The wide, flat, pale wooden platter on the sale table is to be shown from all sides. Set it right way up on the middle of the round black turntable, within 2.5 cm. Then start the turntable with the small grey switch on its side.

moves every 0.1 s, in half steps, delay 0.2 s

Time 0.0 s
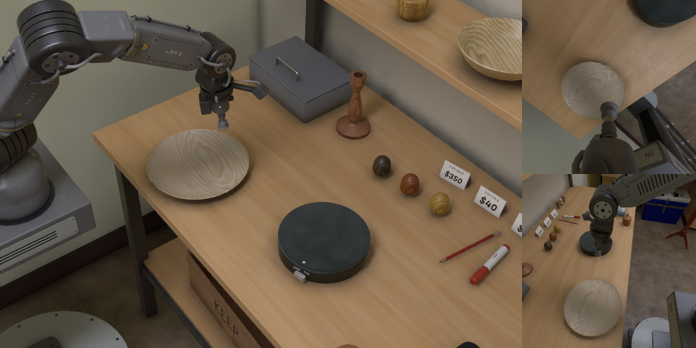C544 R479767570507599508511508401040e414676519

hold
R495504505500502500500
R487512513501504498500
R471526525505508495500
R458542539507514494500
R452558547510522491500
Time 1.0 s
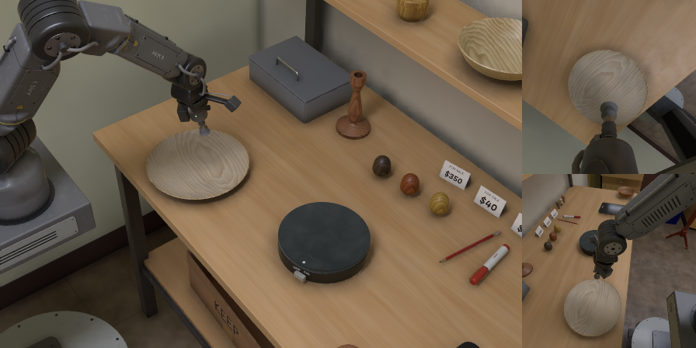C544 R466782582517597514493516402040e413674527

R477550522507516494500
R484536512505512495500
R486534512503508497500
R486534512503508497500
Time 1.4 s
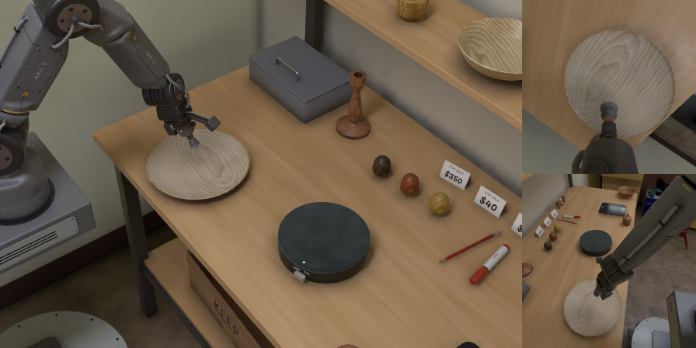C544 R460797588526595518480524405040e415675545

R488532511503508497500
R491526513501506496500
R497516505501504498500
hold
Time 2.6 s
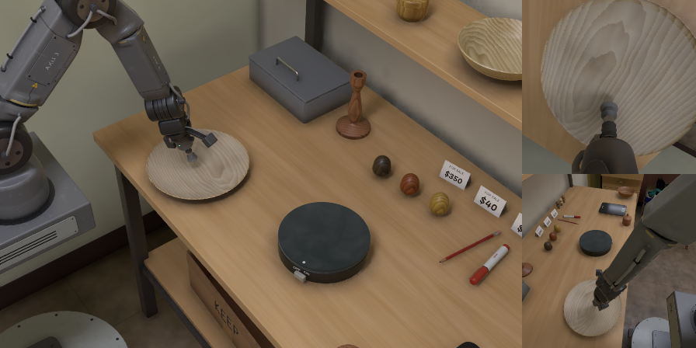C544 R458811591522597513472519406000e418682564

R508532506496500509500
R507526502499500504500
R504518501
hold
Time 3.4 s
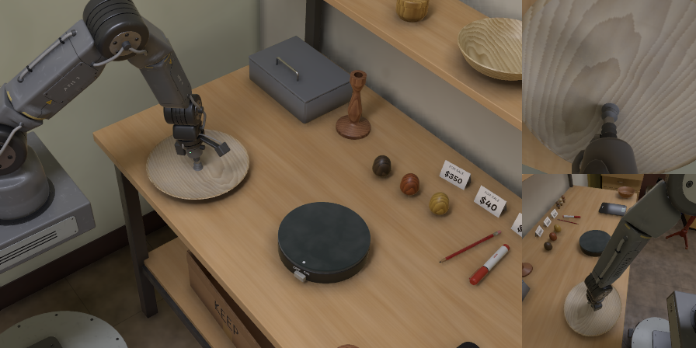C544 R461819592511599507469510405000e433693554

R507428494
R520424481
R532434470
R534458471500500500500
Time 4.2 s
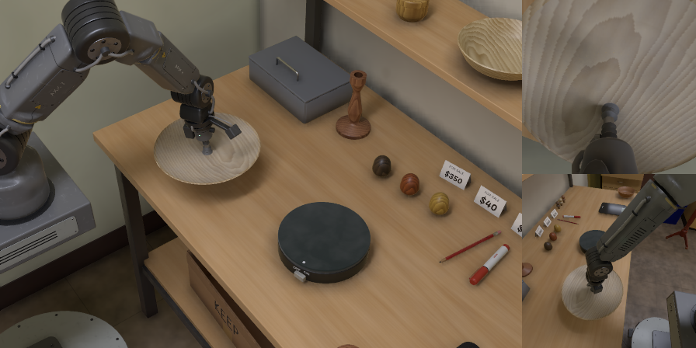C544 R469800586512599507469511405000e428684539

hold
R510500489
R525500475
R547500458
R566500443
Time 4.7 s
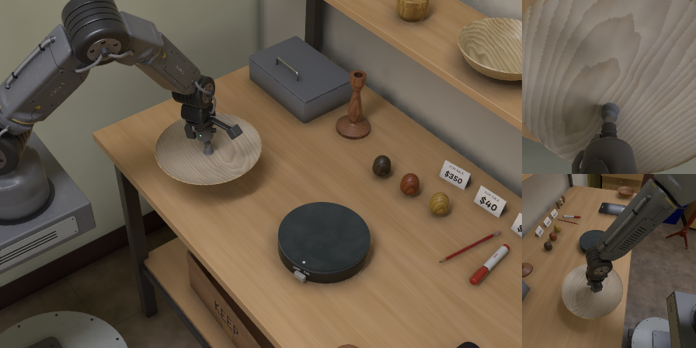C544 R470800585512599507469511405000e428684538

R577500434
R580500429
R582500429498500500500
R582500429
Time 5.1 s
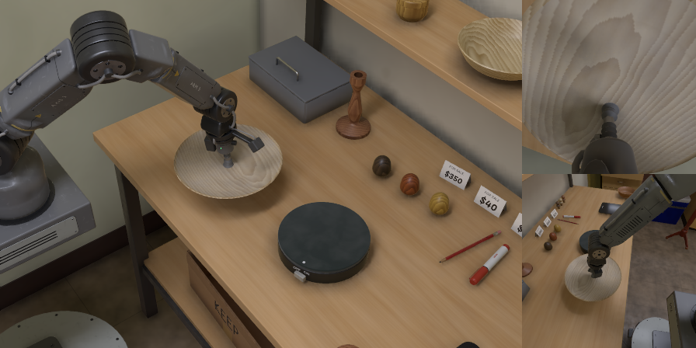C544 R483801573511599507469511405000e432689528

R582500431
R582498429
R582500429
R580500429
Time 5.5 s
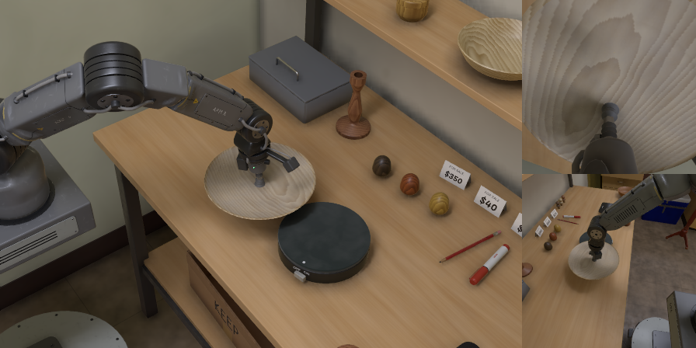C544 R501801558510599507470510405000e437698519

R580500429
R580500431498500500500
R575506437
R565512445
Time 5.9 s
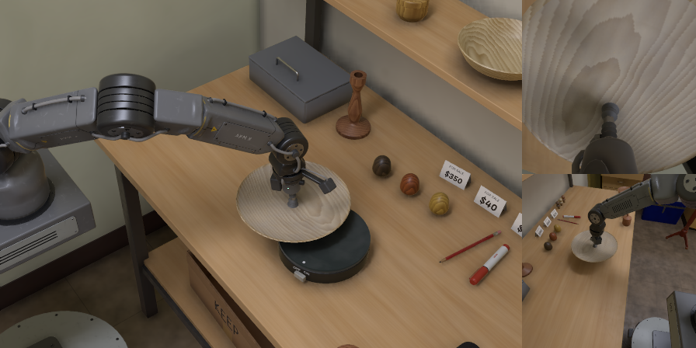C544 R519801542510599507469510405000e442710513

R543522465
R521530485
R507526494
R502520500500502498530
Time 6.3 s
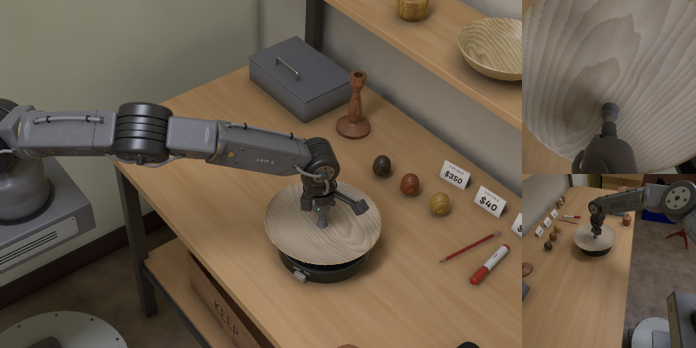C544 R533804530509599506469509405000e447724513

R500512500
hold
hold
hold
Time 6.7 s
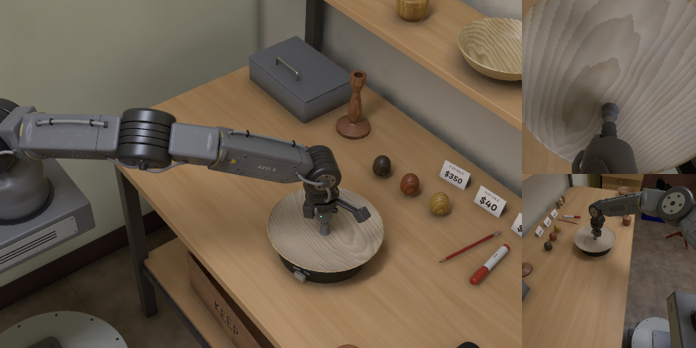C544 R534808530511599506469509405000e448727514

hold
R499504502
hold
hold
R498496500
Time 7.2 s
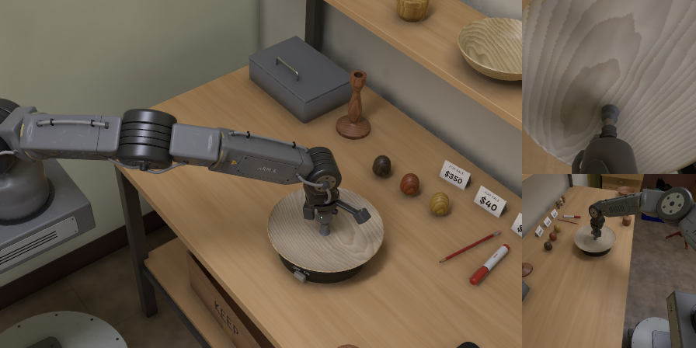C544 R534809529511599506469509405040e448727514

R495484497
R492462492507502494500
R488444482514504488500
R476446467519506485500
R466460453524508482500
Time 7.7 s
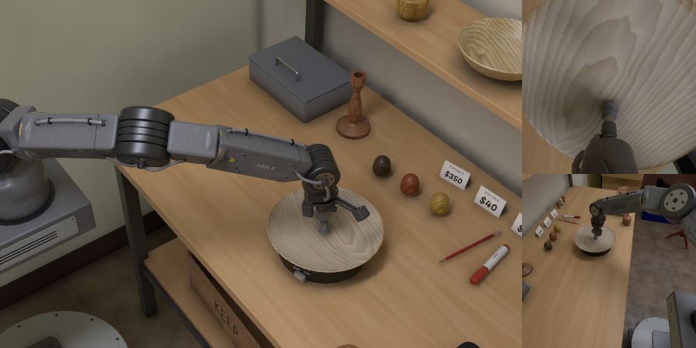C544 R533804529512599508468511406040e447723511

R460478446526510479500
R460494446526510479500
R463504449526510479500
R463506449526510479500
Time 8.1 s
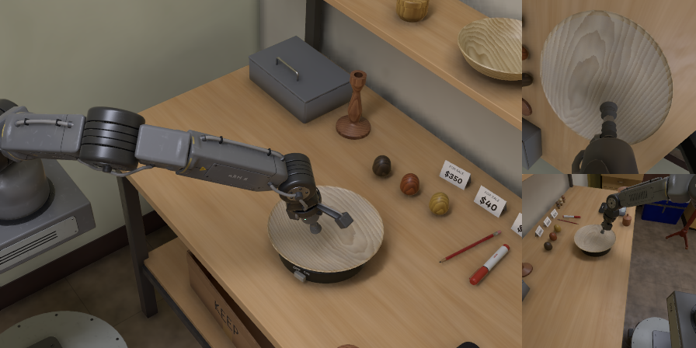C544 R526796519526594522466531411040e435712495

R461506450526508479500e429534412
R461506450526508479500e420556408
R463508449526510479500e413572412
R464510451526510479500e411590421
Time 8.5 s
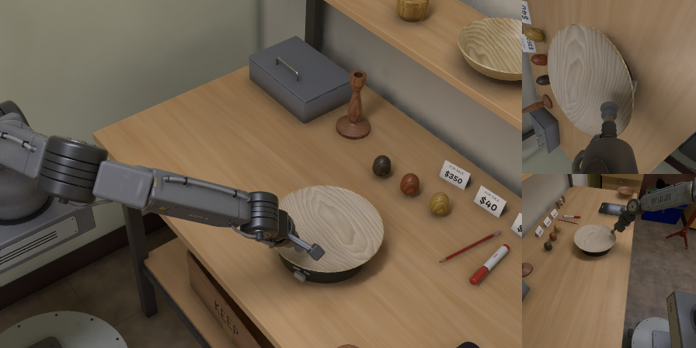C544 R518797508543582537466553422040e421715477

R467522457524508480500e414610434
R474540467524508480500e423628453
R489556490524508482500e443640477
R504564509522508482500e465642498
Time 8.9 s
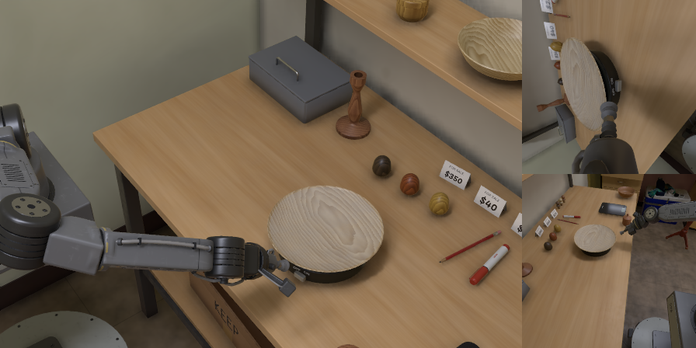C544 R510799498557567548471571436040e402734460

R510554516515506486500e482610511
R508536515508504492500e493568512
R504518507505502497500e498530507
Re500508502
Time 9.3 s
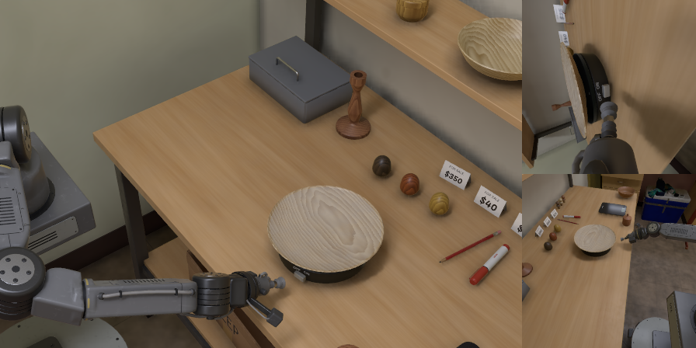C544 R509811498568550554478583450040e393762458

R500500500
hold
R502500501
R514502505
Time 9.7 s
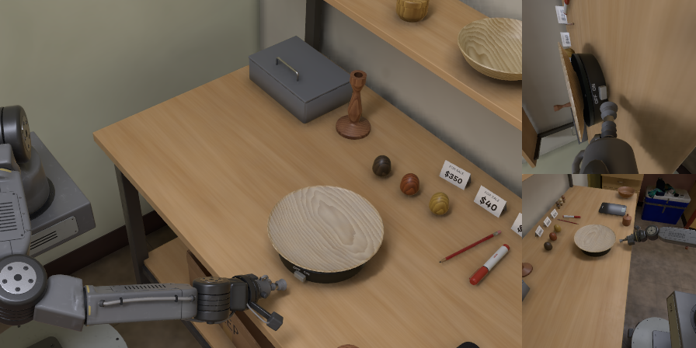C544 R510814499569548554478585452040e393766459

R529504508
R545508514
R551512516
R543512514
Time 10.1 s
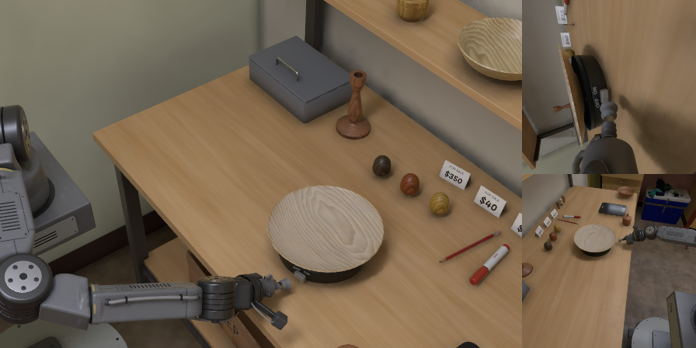C544 R513814500569548554479585452040e396766460

R529510511
R523510509
R518508506
R511506503
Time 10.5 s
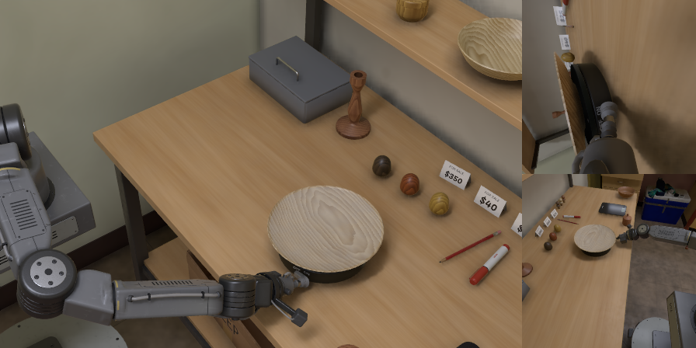C544 R522816503569548554478585452040e405769464

hold
hold
hold
hold
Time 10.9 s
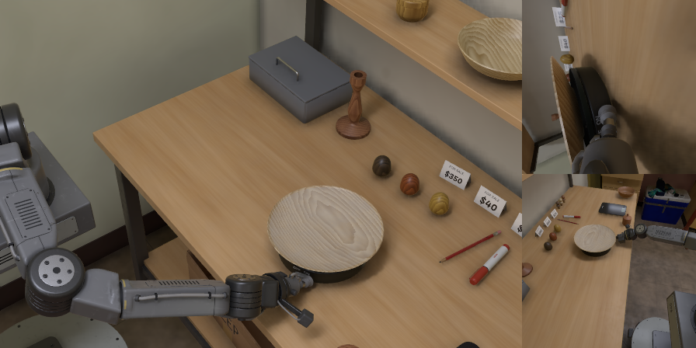C544 R525818503569548554478585452040e407770466

hold
R492498494
R483494481498500500500
R471490464497502503500
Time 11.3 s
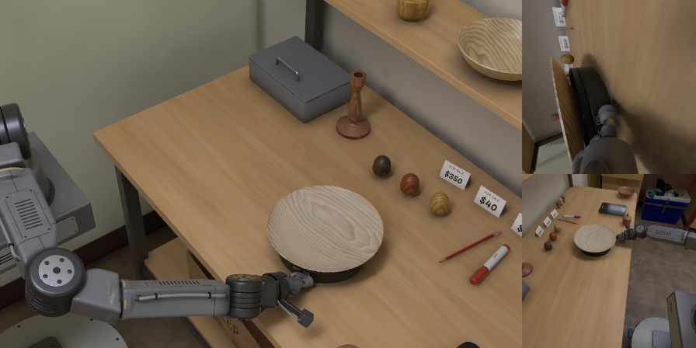C544 R525818503569548554478585452040e407770466

R462482454493504506500
R463478457484508512500
R472474468478512518500
R480472476476514518500
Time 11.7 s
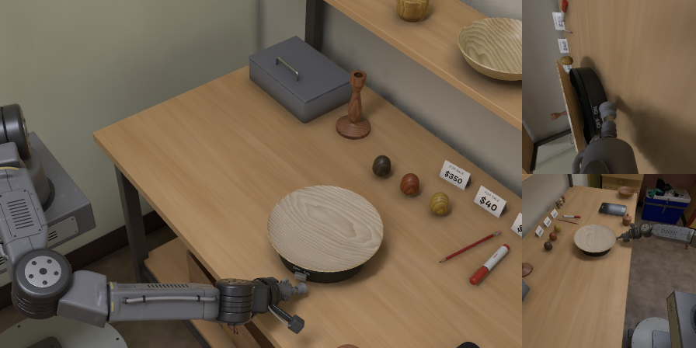C544 R519815496569551552476583450040e402765462

R485470479476514518500
R488468482476514520500
R491466488476514520500
R494466491476514518500e541384558
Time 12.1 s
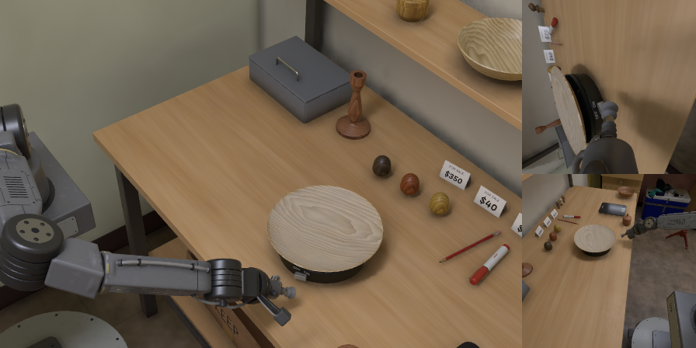C544 R514809490565568534460569439040e404737460

R494464491476514518500e539398567
R494462491476514520500
R494462491476514520500
R495460489476514518500
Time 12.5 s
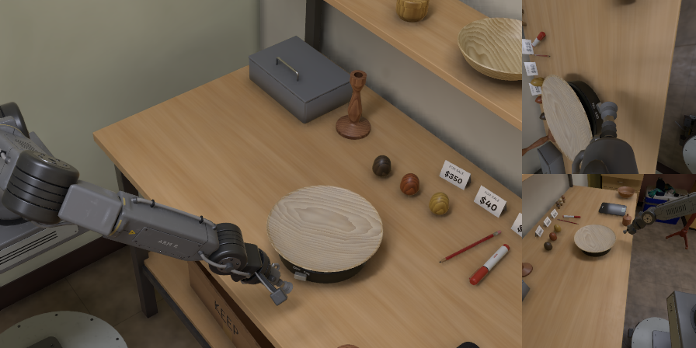C544 R512802487557581514445550434040e412711473

R495458489476514518500
R494462491479512515500
R496470493486508512500
R497484497493504506500
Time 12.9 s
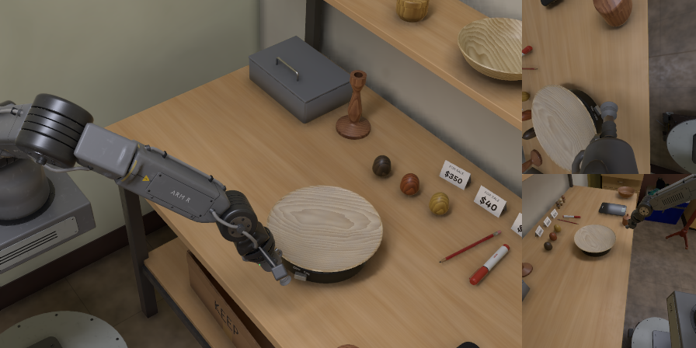C544 R511793485546589492432529433040e418697487

hold
R500500500
hold
hold
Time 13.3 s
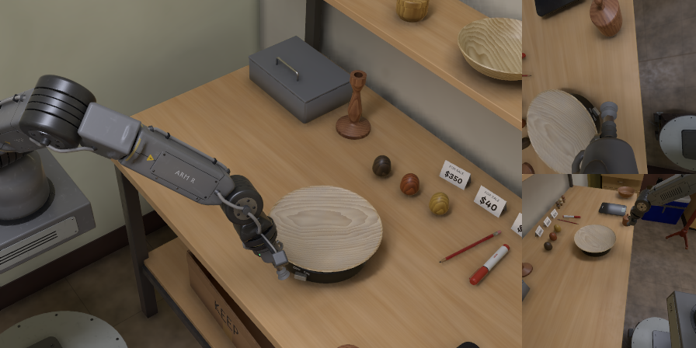C544 R510788484541590485428521434040e418693491

hold
hold
hold
hold
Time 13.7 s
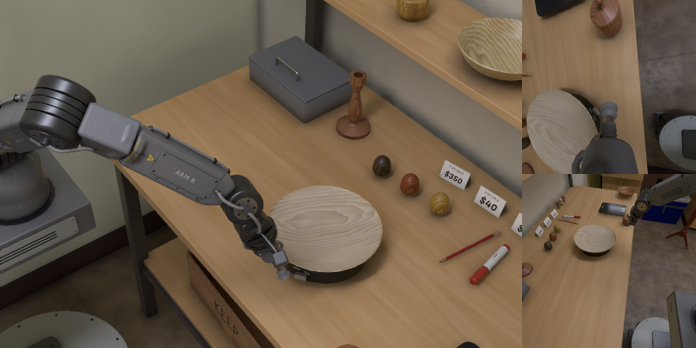C544 R510788484541590485428521434040e418693491

hold
hold
hold
hold
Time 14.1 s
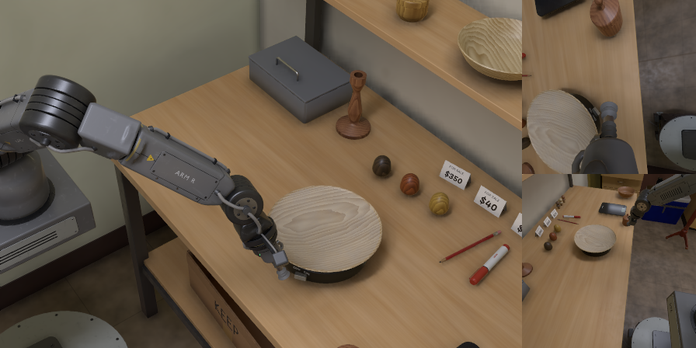C544 R510788484541590485428521434040e418693491

hold
hold
hold
hold
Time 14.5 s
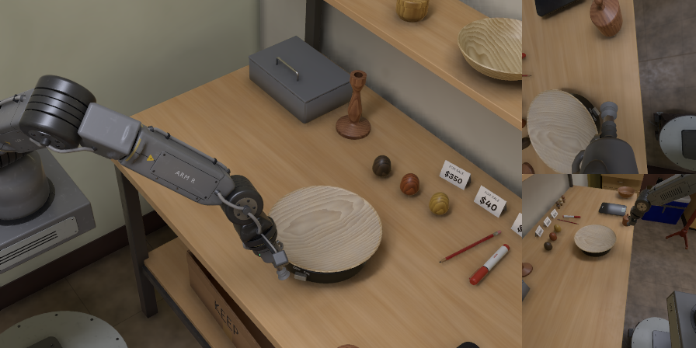C544 R510788484541590485428522434040e418693491

hold
hold
hold
hold
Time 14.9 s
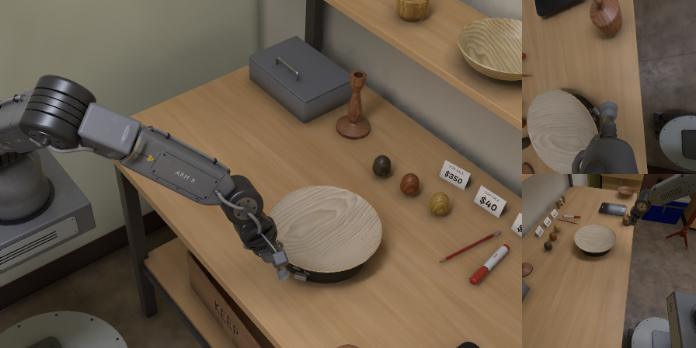C544 R510788484541590485428522434040e418693491

hold
hold
hold
hold
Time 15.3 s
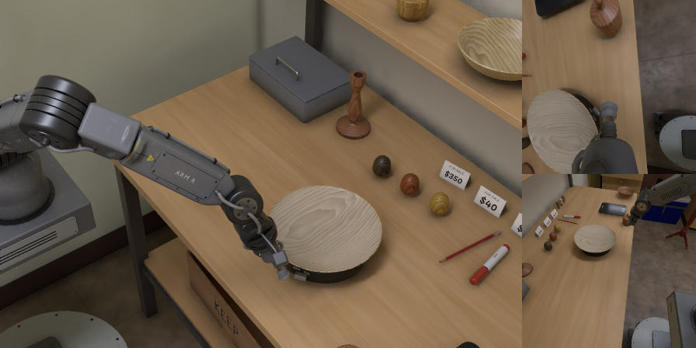C544 R510788484541590485428522434040e418693491

done
